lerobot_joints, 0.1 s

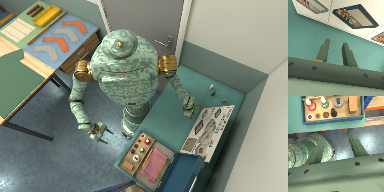R joints 9 34 -16 131 88 -110 16, 364 -167 218, 26 46 -85, 88 -48 0, 60. L joints -26 7 25 134 42 -115 83, 220 432 117, 17 31 -94, 87 -48 0, 31. Torso joints 447. Base. Camera 598 119 1288, -44 -3 -90, 6 100 -6
{"right_j1.pos": 9.2, "right_j2.pos": 33.8, "right_j3.pos": -15.7, "right_j4.pos": 130.7, "right_j5.pos": 88.2, "right_j6.pos": -110.1, "right_j7.pos": 15.8, "right_grip.pos": 55, "left_j1.pos": -26.2, "left_j2.pos": 7.4, "left_j3.pos": 25.4, "left_j4.pos": 133.9, "left_j5.pos": 42.4, "left_j6.pos": -115.4, "left_j7.pos": 83.1, "left_grip.pos": 28, "t1.pos": 446.8, "forward.pos": 0.0, "left.pos": 0.0, "turn_left.pos": 0.0}

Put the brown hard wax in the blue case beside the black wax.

{"right_j1.pos": 9.3, "right_j2.pos": 33.9, "right_j3.pos": -15.7, "right_j4.pos": 130.8, "right_j5.pos": 88.3, "right_j6.pos": -110.2, "right_j7.pos": 15.9, "right_grip.pos": 55, "left_j1.pos": -27.8, "left_j2.pos": 6.2, "left_j3.pos": 32.5, "left_j4.pos": 133.7, "left_j5.pos": 44.7, "left_j6.pos": -116.1, "left_j7.pos": 85.9, "left_grip.pos": 28, "t1.pos": 446.4, "forward.pos": 0.1, "left.pos": -0.1, "turn_left.pos": 0.0}
